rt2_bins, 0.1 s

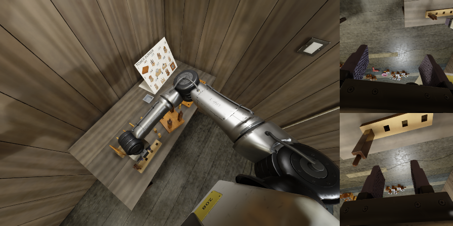R 363 9 1023, -14 -3 -99, 24 -97 0, 50. L 352 380 1466, 0 0 -100, 0 -100 0, 94. Base. Head -40 63. Camera 208 -41 1652, 35 -29 -89, -65 -76 0

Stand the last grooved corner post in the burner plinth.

0 125 144 126 128 128 130 120 128 128 128 128 128 128 0 128 128 128 128 128
